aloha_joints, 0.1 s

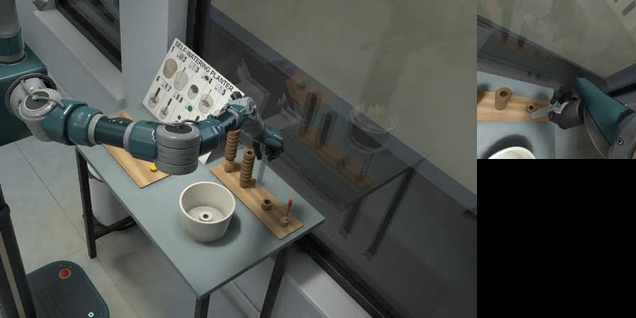R joints 108 62 -123 91 63 -52 66, 623 -374 261, 1 1 -100, 92 -39 1, 14, tips 15 32 124, 24 61 125, 6 62 125, -10 41 63, -21 40 57. Torso joints 783. Base. Camera -267 -1147 1313, 52 52 -68, 77 -62 12
[1.883, 1.083, -2.141, 1.586, 1.104, -0.899, 1.146, 0.14, 0.015, 0.032, 0.124, 0.024, 0.061, 0.125, 0.006, 0.062, 0.125, -0.010, 0.041, 0.063, -0.021, 0.040, 0.057, 0.783, 0.000, 0.000, 0.000]

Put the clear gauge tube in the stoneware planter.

[1.957, 1.216, -2.158, 1.829, 1.017, -1.025, 1.252, 0.00, 0.016, 0.036, 0.124, 0.023, 0.059, 0.125, 0.006, 0.061, 0.125, -0.010, 0.041, 0.062, -0.021, 0.040, 0.056, 0.785, 0.000, 0.000, 0.000]
